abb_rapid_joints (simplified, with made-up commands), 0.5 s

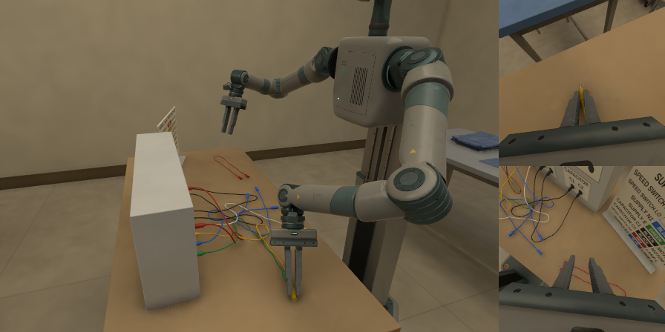R joints 9 67 -6 126 71 -86 7, 492 -419 245, 30 17 -94, 49 -87 0, 34. L joints 51 45 -93 106 31 -98 142, 514 378 19, 19 55 -81, 94 -33 0, 11. Torso joints 906. Base. Camera 825 902 646, -30 -87 -40, -95 32 1
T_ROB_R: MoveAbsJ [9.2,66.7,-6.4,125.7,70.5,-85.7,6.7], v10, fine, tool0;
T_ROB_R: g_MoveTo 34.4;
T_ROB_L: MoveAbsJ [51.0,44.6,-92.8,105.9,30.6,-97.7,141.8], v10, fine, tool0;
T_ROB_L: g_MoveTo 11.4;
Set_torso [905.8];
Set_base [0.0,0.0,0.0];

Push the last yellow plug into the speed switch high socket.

T_ROB_R: MoveAbsJ [9.3,66.7,-6.4,125.7,70.6,-85.8,6.6], v10, fine, tool0;
T_ROB_L: MoveAbsJ [58.0,44.4,-91.6,117.5,34.8,-106.9,137.6], v200, fine, tool0;
T_ROB_L: g_MoveTo 0.0;
Set_base [0.0,0.2,0.0];
